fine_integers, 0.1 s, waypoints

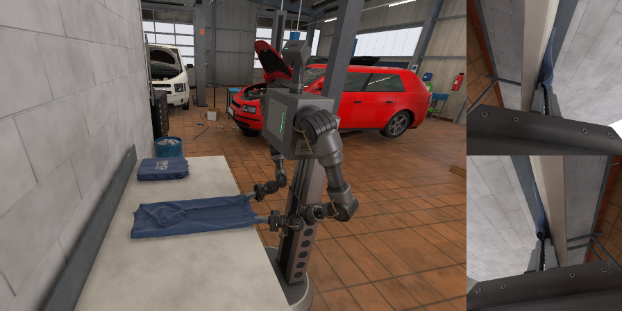R 212 -115 20, 94 34 -5, -5 0 -100, 5. L 213 94 19, 94 -34 -5, 5 0 100, 4. Base. Camera 567 976 805, -21 -89 -40, -98 21 4
21160,-11488,1981,-13885,9888,-9205,478,21315,9357,1936,13846,9889,9182,434,0,0,0

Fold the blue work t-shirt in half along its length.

23334,-11529,6292,-14325,10527,-8675,0,23433,9297,6244,14253,10456,8704,0,7,0,-7
